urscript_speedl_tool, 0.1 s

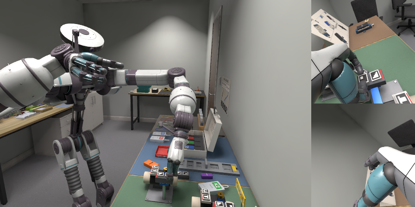R -136 32 604, 97 18 -15, -18 13 -98, 119, tips 21 -14 152, 30 130 154, 6 130 155. L 62 498 764, -18 98 2, 6 -1 100, 10, tips 24 -36 133, 27 -76 136, 9 -56 78. Base. Camera 626, 0 22 97, 100 0 0

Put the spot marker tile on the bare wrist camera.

speedl(in_tool([0.000, 0.000, 0.000, 0.00, 0.00, 0.00]), a=5) # right
rq_move(0) # right
set_thumb([0.000, 0.000, 0.000]) # right
set_index([0.000, 0.000, 0.000]) # right
set_middle([0.000, 0.000, 0.000]) # right
speedl(in_tool([-0.003, -0.001, 0.012, 0.00, 0.00, 0.00]), a=5) # left
rq_move(255) # left
set_thumb([0.007, -0.026, -0.010]) # left
set_index([0.004, 0.025, -0.015]) # left
set_middle([0.000, 0.000, 0.011]) # left
set_base([0.000, 0.000, 0.00])
